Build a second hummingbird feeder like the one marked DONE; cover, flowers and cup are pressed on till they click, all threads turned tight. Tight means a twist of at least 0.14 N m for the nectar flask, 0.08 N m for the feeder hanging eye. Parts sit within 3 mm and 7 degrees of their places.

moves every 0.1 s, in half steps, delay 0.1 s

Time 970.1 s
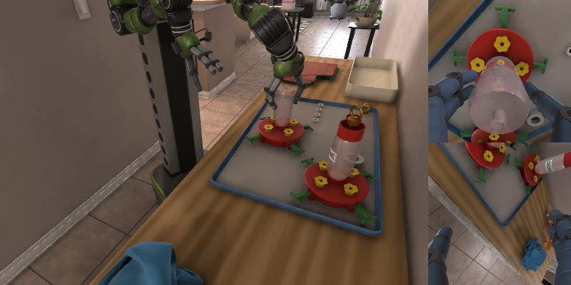C535 R489569434545576453539436434126t500425646i512574647m488574647e416538511 L549591433499600499592501539060t500539645i512462646m488462646e519515510

L500496504t500495500i500505500m500505500
Lt500501500i500499500m500505500
Lt500498500i500502500m500501500
L500498504500500500500t500494499i500505499m500504499
Lt500488498i500508499m500506499
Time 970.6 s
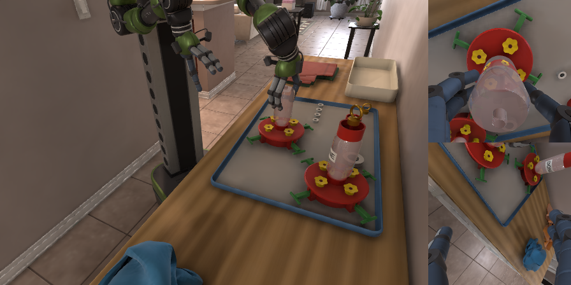C535 R489569434545576453539436434126t500425646i512574647m488574647e416538511 L549591433500600500578500563053t500536645i512465647m488467647e521509504

Lt500488498i500509499m500508499
L499498504500518500500i500510499m500509499
L499500504500562500500t500489498
L498504506500606500500
L498504506500636500500
L498502506500648500500
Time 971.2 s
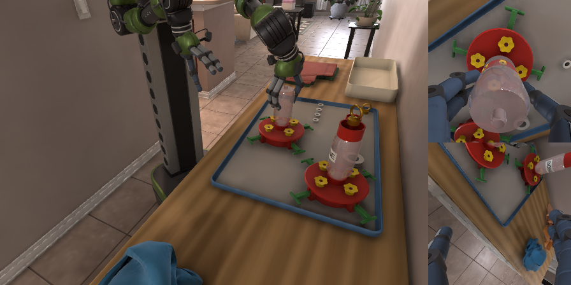C535 R489569433545576453539436434126t500425646i512574647m488574647e416538511 L549591433499600500592501539051t500534645i512466647m488467647e519515510

L498502506501652498500
L500504504499650497500
L502502505498644499500
L502502505496630499500t500492499i500507499m500506499
L503498503496590499500t500497500i500502500m500502500
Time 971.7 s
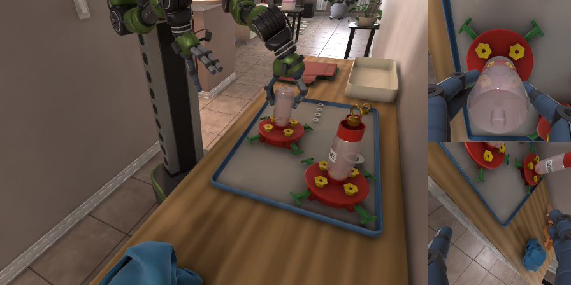C535 R489569434545576453539436434126t500425646i512574647m488574647e416538511 L549591433499600501579501439051t500534645i512466647m488467647e518527528

L503496503496542499500t500501500i500499500m500499500
L503496503498476499500t500502500i500498500m500498500
L501498503499422502500t500504500i500497500m500497500
L499498502499382502500t500504500i500497500m500497500
L500498500500362500500
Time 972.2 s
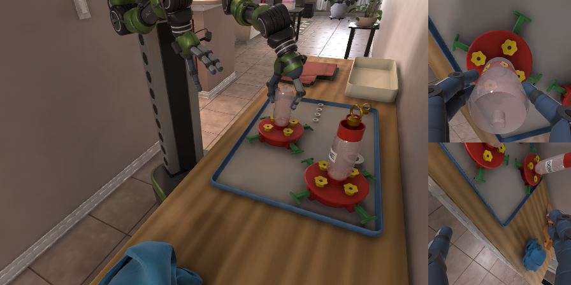C535 R489569434545576453539436434126t500425646i512574647m488574647e416538511 L549591434500600501564501423056t500537645i512464647m488464647e518529531

L500498500501354498500t500501500m500498500
L500496500501350498500
L500496500501350498500
L501496503501350498500t500498500i500502500m500502500
L500496504501384498500t500495500i500505500m500505500
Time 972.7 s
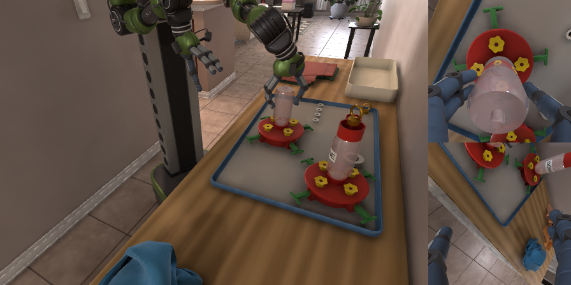C535 R489569434545576453539436434126t500425646i512574647m488574647e416538511 L549591433499600500599501516061t500539645i512462647m488462647e518519515

L502494505501432498500
L500496504t500495500i500505500m500505500
Lt500499500i500501500m500501500
L499500504500534500500t500496499i500504499m500504499
L499504502500582500500t500491498i500507498m500507498
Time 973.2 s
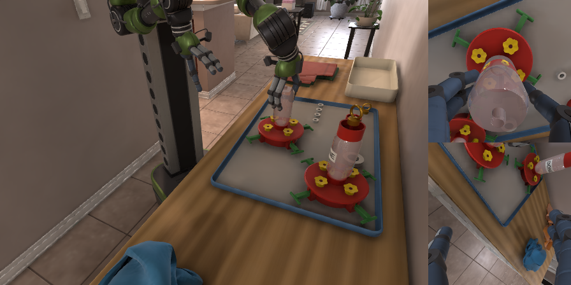C535 R489569433545576453539436434126t500425646i512574647m488574647e416538511 L549591433500600500578500563053t500536645i512465647m488466647e521510505

L499504502500622500500t500488498i500509498m500509498
L500502504500642500500
L500502504499650497500i500509499m500508499
L500502504499652497500
L500502504499648497500
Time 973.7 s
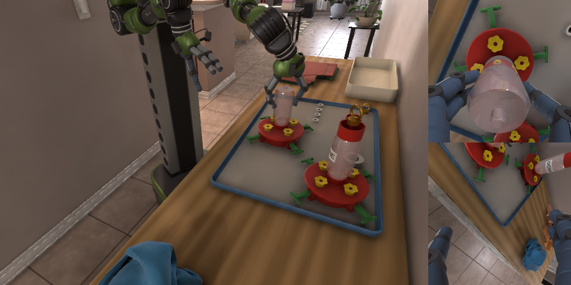C535 R489569434545576453539436434126t500425646i512574647m488574647e416538511 L549591433499600500599501490051t500534645i512466646m488467646e518522519

L500502504498640499500
L503500503498616499500t500494499i500505499m500505499
L503498503496574499500t500499500i500501500m500501500
L503496503498516499500t500501500i500499500m500499500
L501496503497452501500t500503500i500498500m500498500
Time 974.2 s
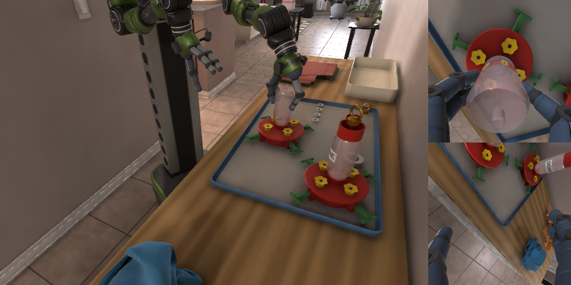C535 R489569434545576453539436434126t500425646i512574647m488574647e416538511 L549591433500600501553501415052t500534645i512465647m488466646e519529532

L502496501499404502500t500504500i500497500m500497500
L500498500500372500500
L500496500501358498500m500497500
L500496500499352497500
L500496500499350497500
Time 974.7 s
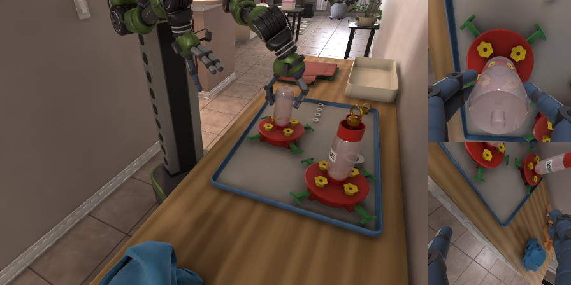C535 R489569434545576453539436434126t500425646i512574647m488574647e416538511 L549591434499600501592501461059t500539645i512462647m488463646e518525525

L499498502499350497500
L501496503501360498500t500495500i500505500m500505500
L500496504503402499500
Lt500499500i500505500
Lt500501500i500505500m500505500
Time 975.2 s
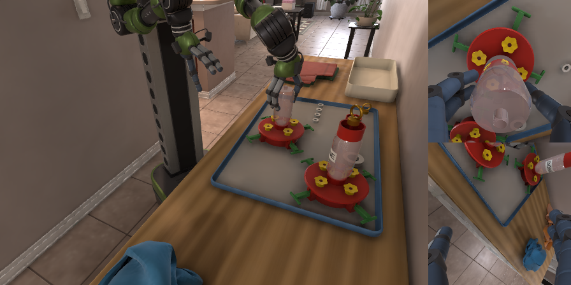C535 R489569433545576453539436434126t500425646i512574647m488574647e416538511 L549591433500600500582500557055t500537645i512465647m488465646e520511506

Li500501500m500505500
hold
Li500499500m500501500
Lt500495500i500504500m500502500
Lt500491499i500507499m500505499
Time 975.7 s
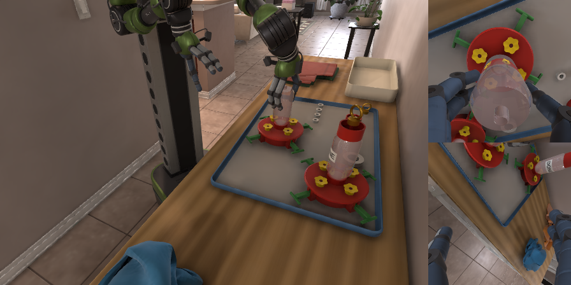C535 R489569434545576453539436434126t500425646i512574647m488574647e416538511 L549591434500600500578500563054t500538645i512466647m488469647e521509504

Lt500488498i500510498m500508498
Lm500508498
Lt500489498i500510498m500509498
hold
Li500510498
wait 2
Lt500494499i500506499m500505499
Lt500499500i500501500m500501500
Lt500501500i500499500m500499500
Lt500503500i500497500m500497500
Lt500503500i500496500m500496500
Lt500507500i500492500m500490500
Lt500507500i500492500m500490500
Lt500504500
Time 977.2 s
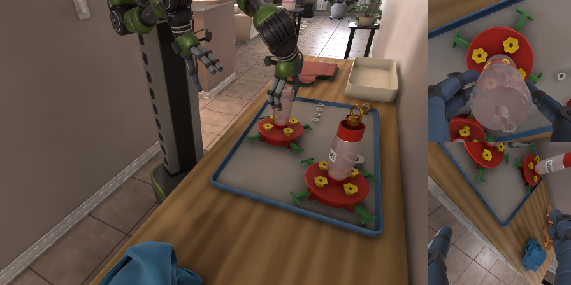C535 R489569434545576453539436434126t500425646i512574647m488574647e416538511 L549591434500600500578500563060t500540645i512463647m488465646e521509504

hold
Lm500498500
L499498504
L496498509
L496498511t500499500i500501500m500501500
L498498512t500495500i500503500m500504500
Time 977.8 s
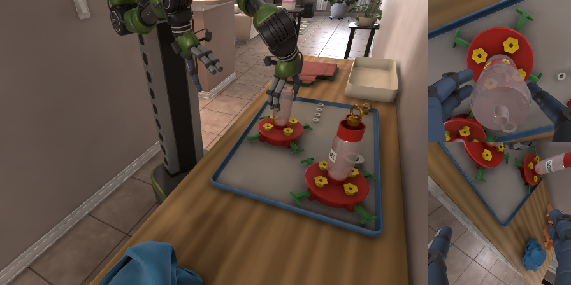C535 R489569434545576453539436434126t500425646i512574647m488574647e416538511 L549591434500600500578500563071t500544645i512457647m488457646e521509504

Lt500497500i500502500m500503500
Lt500497500i500502500
Lt500493500i500506500m500505500
Lt500499500i500501500m500501500
Lt500495500i500504500m500504500
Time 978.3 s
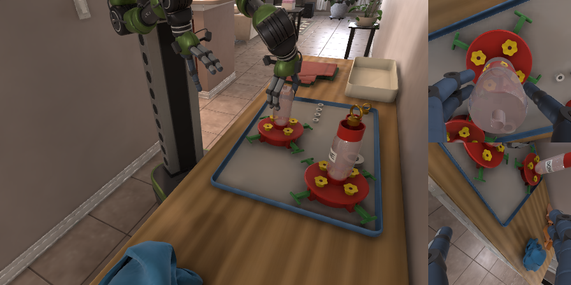C535 R489569434545576453539436434126t500425646i512574647m488574647e416538511 L549591435500600500578500563063t500540645i512460647m488461646e521511506

Lt500495500i500505500m500505500
Lt500495500
Lt500495500i500505500m500505500
L499500502498522499500t500501500i500505500m500499500
L499502502498566499500t500497500i500502500m500502500
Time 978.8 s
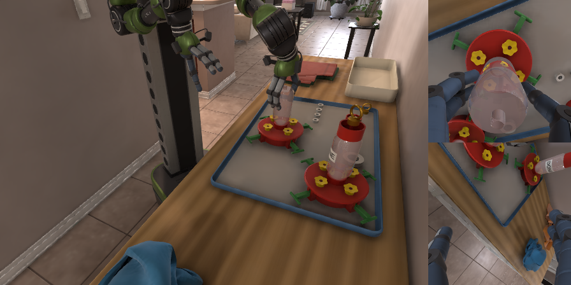C535 R489569434545576453539436434126t500425646i512574647m488574647e416538511 L549591435500600500578500563053t500535645i512465647m488465647e521511506

L499504502498610499500t500493499i500505499m500505499
L499504502500638500500t500487498i500507499m500509499
L499502504500650500500
L499502502500652500500t500487498i500508499m500508499
L499502504498650499500
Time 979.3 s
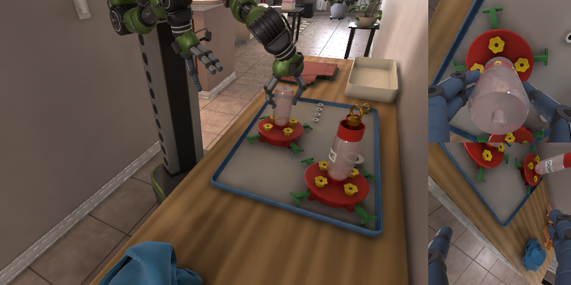C535 R489569434545576453539436434126t500425646i512574647m488574647e416538511 L549591435499600500600501496051t500535645i512467647m488466646e518522519

L499502504498644499500
L499502504496628499500t500492498i500506499m500506499
L499498502496586499500t500498500i500502500m500502500
L501496503496534499500t500501500i500499500m500499500
L501496503498470499500t500502500i500497500m500497500
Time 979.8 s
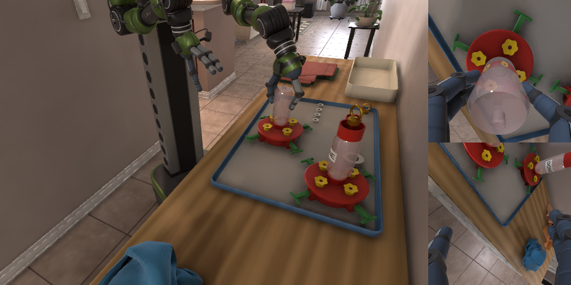C535 R489569434545576453539436434126t500425646i512574647m488574647e416538511 L548592434500600501554501416052t500535645i512467647m488466646e518529533

L501498503500418500500t500503500i500496500m500496500
L499498502499380502500t500503500i500496500
L499498502500362500500t500503500
L500496500498352499500i500498500
L500496500501350498500t500501500
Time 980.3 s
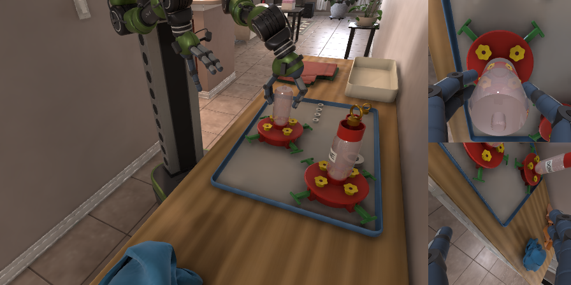C535 R489569434545576453539436434126t500425646i512574647m488574647e416538511 L549592435499600500589501455060t500539645i512462647m488462647e517527527

L500496500501348498500
L499496502501352498500t500497500i500503500m500503500
L501496503501388498500t500495500i500505500m500505500
Lt500495500i500505500
Lt500495500i500505500m500505500
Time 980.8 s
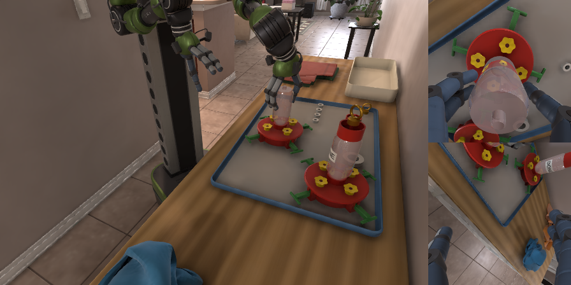C535 R489569433545576453539436434126t500425646i512574647m488574647e416538511 L548591434500600499584501554057t500538645i512464647m488464647e520513508

L500496504500494500500t500495500i500501500m500505500
Lt500498500i500502500m500502500
Lt500494499i500506499m500505499
Lt500490498i500509498m500508498
Lt500489497i500510498m500509498
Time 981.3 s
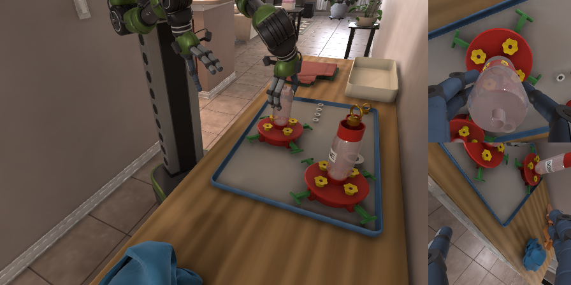C535 R489569434545576453539436434126t500425646i512574647m488574647e416538511 L549591435500600500578500563051t500534645i512466647m488466647e521511506

L499498504500518500500t500488497i500510498m500510498
L499502504500564500500i500510498
L497504503500608500500t500489498
L499504504500638500500
L498502506500648500500
L498502506500652500500
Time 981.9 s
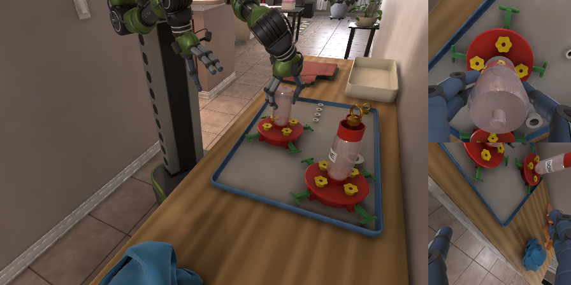C535 R489569434545576453539436434126t500425646i512574647m488574647e416538511 L549592434499600500598501520050t500534645i512466646m488467646e518519515

L499502504499650497500
L500502504498644499500
L500502504496630499500t500491499i500507499m500507499
L503498503496592499500t500497500i500502500m500502500
L503496503496542499500t500501500i500499500m500499500
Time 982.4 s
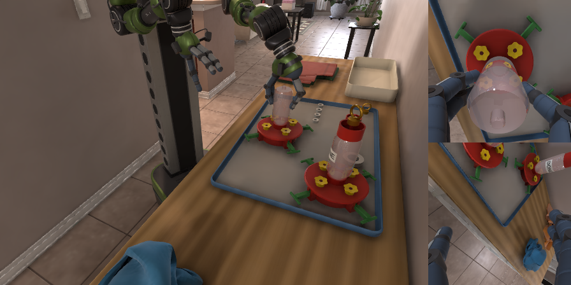C535 R489569434545576453539436434126t500425646i512574647m488574647e416538511 L548592434500600501566501425050t500534645i512466646m488467646e518529531

L503496503500476500500t500502500i500498500m500498500
L499498502499422502500t500503500i500497500m500497500
L497498501499382502500t500503500i500497500m500497500
L499498502500362500500t500503500
L500496500499352497500m500498500
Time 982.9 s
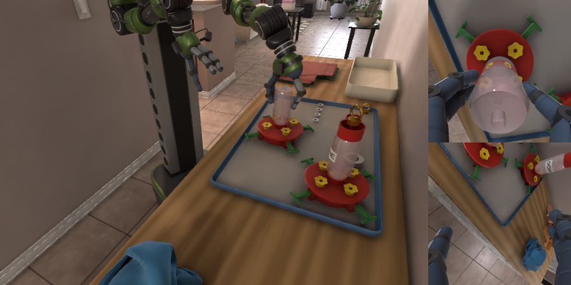C535 R489569434545576453539436434126t500425646i512574647m488574647e416538511 L548592435499600501577501436057t500537645i512463647m488464647e518528531

L500496500499350497500t500501500
L500496500501348498500
L502496501501350498500t500498500i500502500m500502500
L501496503503384499500t500495500i500505500m500505500
L500496504503432499500
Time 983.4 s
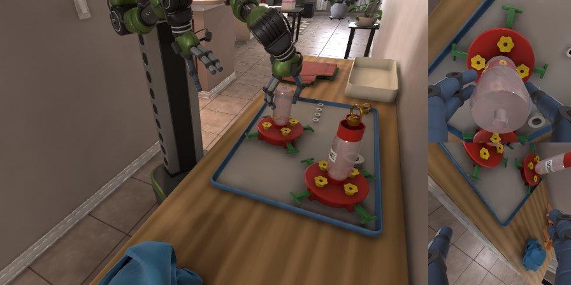C535 R489569434545576453539436434126t500425646i512574647m488574647e416538511 L548592435499600499593501537060t500539645i512462647m488462646e519517512

Lt500500501i500505500m500505500
L499496504500496500500t500501500i500505500m500505500
L499500504500534500500i500500499m500505500
L499504502500582500500t500498500i500501500m500501500
L499506502500622500500t500493499i500504499m500502499
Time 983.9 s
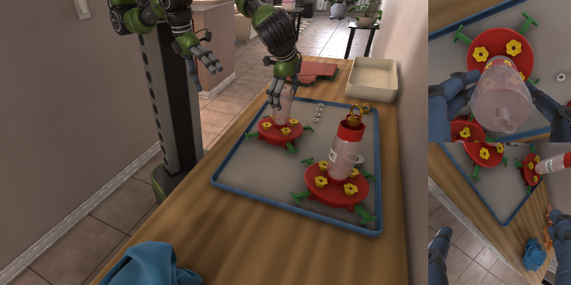C535 R489569434545576453539436434126t500425646i512574647m488574647e416538511 L548591435500600500580500560054t500538646i512467647m488469647e520512506

L500502504500644500500t500488498i500508499m500505499
L500500504498650499500t500487498i500509499m500507499
L500500504498652499500t500488498i500510499m500508499
L501500503498648499500i500510498
L501500503496642499500m500509498
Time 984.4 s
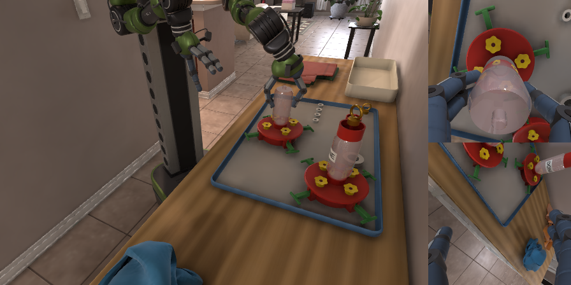C535 R489569434545576453539436434126t500425646i512574647m488574647e416538511 L548592435499600501595501468051t500535645i512467647m488469646e517525524

L502498501496616499500t500494499i500506499m500505499
L504494501496572499500t500499500i500501500m500501500
L504492501496514499500t500502500i500499500m500499500
L502494501497452501500t500503500i500497500m500497500
L499494502499404502500t500503500i500496500m500496500
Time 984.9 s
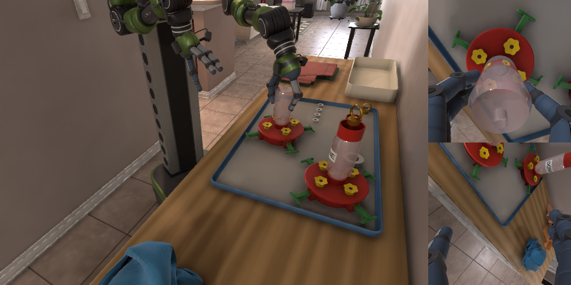C535 R489569434545576453539436434126t500425646i512574647m488574647e416538511 L549592435500600501551500414053t500537645i512466647m488468647e519530533

L497496501500372500500t500503500
L499498502501358498500
L500498500499352497500
L500498500499350497500i500499500m500499500
L500496500501348498500
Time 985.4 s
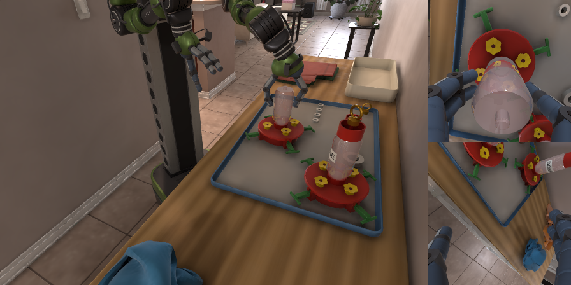C535 R489569434545576453539436434126t500425646i512574647m488574647e416538511 L548592435499600500598501481060t500540645i512463647m488464647e517524523

L501496503501360498500t500495500i500505500m500505500
L501494503501402498500
Lt500500501i500505500
Lt500502500i500505500m500505500
Li500505500m500505500
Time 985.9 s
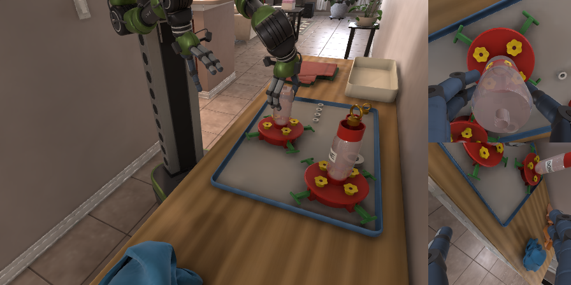C535 R489569433545576453539436434126t500425646i512574647m488574647e416538511 L549592435500600500579500561054t500538646i512466647m488468647e520512506

Li500505500m500505500
L500498504t500496499i500502499m500502499
Lt500491499i500504499m500504499
Lt500487498i500507498m500507498
Li500508498m500508498
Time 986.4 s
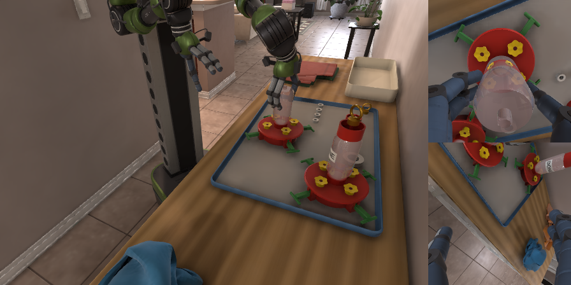C535 R489569434545576453539436434126t500425646i512574647m488574647e416538511 L548592435500600500578500562052t500539645i512469647m488471647e520511506

Lt500489499i500510498m500510498
hold
L500496506
hold
hold
hold
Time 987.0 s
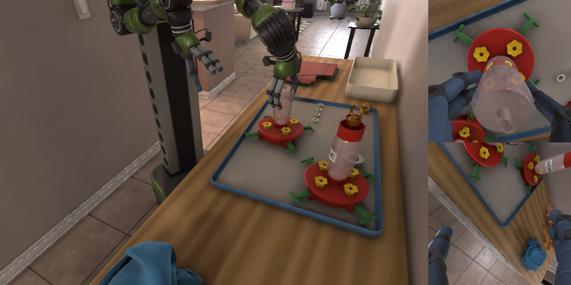C535 R489569434545576453539436434126t500425646i512574647m488574647e416538511 L549591435500600500578500562051t500538645i512469647m488471647e520512506

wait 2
Lt500492499i500507499m500507499
Lt500498500i500502500m500502500
Lt500501500i500499500m500499500
Lt500502500i500498500m500498500
Lt500504500i500497500m500497500
Lt500505500i500495500m500495500
Lt500505500i500490500m500488500
Lt500502500i500492500m500490500
Lm500494500
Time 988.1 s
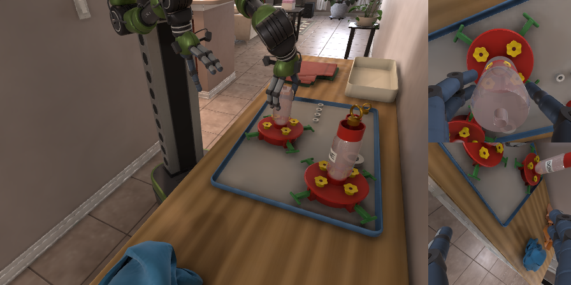C535 R489569434545576453539436434126t500425646i512574647m488574647e416538511 L549591435500600500578500562066t500543646i512461647m488461647e520512507

hold
hold
L500498504500498500500
L501498509t500496500i500504500m500504500
L503498510t500494499m500504499
L502498507t500497500m500503500
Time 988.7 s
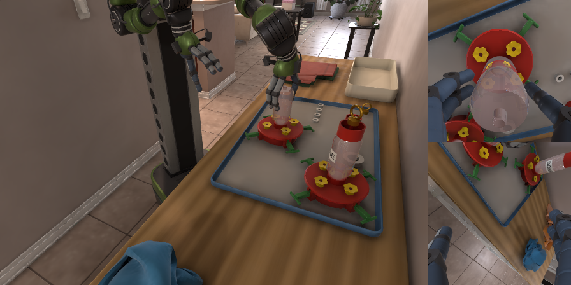C535 R489569434545576453539436434126t500425646i512574647m488574647e416538511 L549591436500600500578500563066t500542646i512459647m488459647e520512507

Lt500492499i500506499m500506499
Lt500495500m500505500
Lt500495500i500505500m500505500
Lt500496500i500501500m500500501
L501498503500502500500t500496500i500503500m500503500
L501500503500508500500t500487497i500510498m500510498
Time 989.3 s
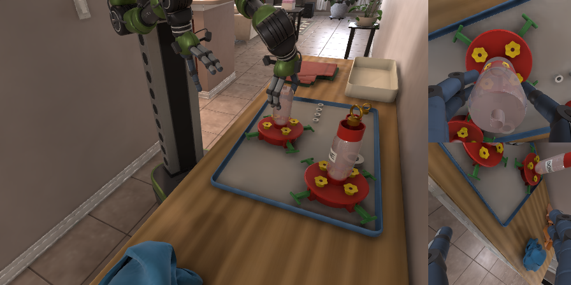C535 R489569434545576453539436434126t500425646i512574647m488574647e416538511 L549591436500600500578500563053t500535645i512465646m488464647e520512507

L499504502500530500500t500480495i500516497m500517496
L499506502500556500500t500479494i500517496m500518496
L499506502500574500500t500479494i500518496m500518496
L499506504500584500500
L499506504500586500500
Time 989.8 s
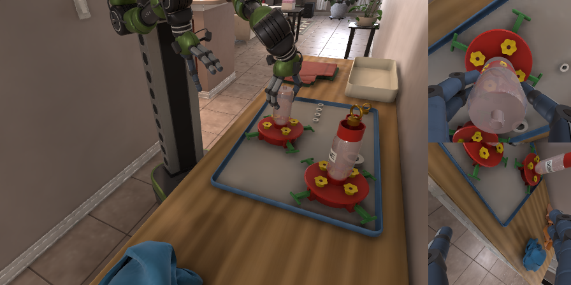C535 R489569434545576453539436434126t500425646i512574647m488574647e416538511 L549592436500600500591500542050t500532645i512466646m488466646e519516512

L499506504500584500500
L499504504500574500500
L499504504500564500500
L497504503500556500500
L497504503500552500500
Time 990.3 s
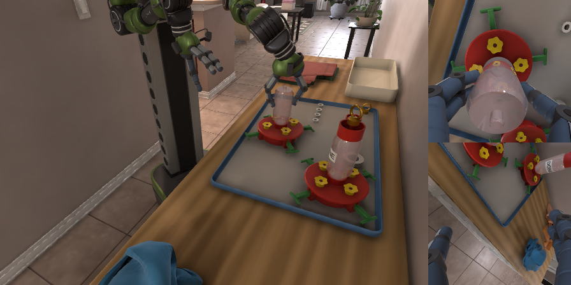C535 R489569434545576453539436434126t500425646i512574647m488574647e416538511 L549592436500600500599500487049t500532644i512466646m488466646e517524522

L496504505500550500500
L496506505500550500500
L498504506500552500500
L499504504500550500500
L499504504500540500500
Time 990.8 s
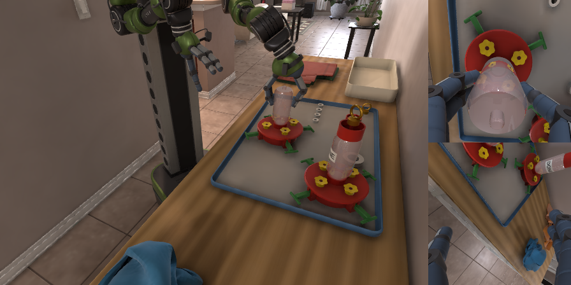C535 R489569434545576453539436434126t500425646i512574647m488574647e416538511 L549592435500600500588500453049t500532644i512466646m488466646e517527528

L499504504500530500500
L499498502500498500500
hold
hold
hold
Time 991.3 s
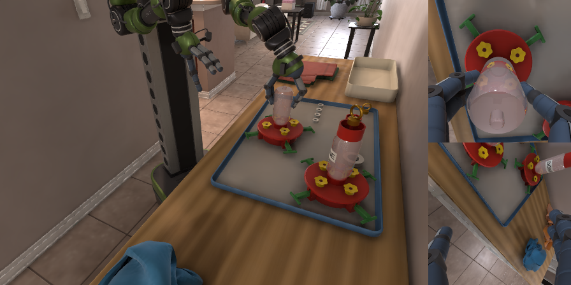C535 R489569434545576453539436434126t500425646i512574647m488574647e416538511 L549592435500600500581500442049t500532644i512466646m488466646e517528530

hold
hold
L499502502500508500500
L499506502500516500500
hold
